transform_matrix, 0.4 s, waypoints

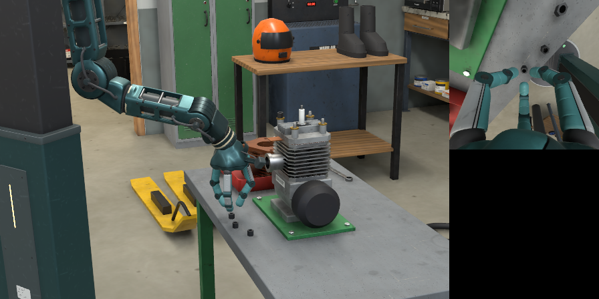R 251 -279 42, 0 0 -100, -82 57 0, 24, tips 0 -21 152, 18 10 153, -18 10 153. Base. Camera -1030 -1163 664, 78 55 -30, 57 -82 -3
matrix: -0.568 -0.823 -0.002 0.251 -0.823 0.568 -0.001 -0.279 0.002 0.001 -1.000 0.042; gripper: 0.024; thumb: 0.000 -0.021 0.152; index: 0.018 0.010 0.153; middle: -0.018 0.010 0.153
base: 0.000 0.000 0.000

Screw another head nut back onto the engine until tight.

matrix: -0.555 -0.832 -0.003 0.251 -0.832 0.555 0.000 -0.279 0.002 0.003 -1.000 0.017
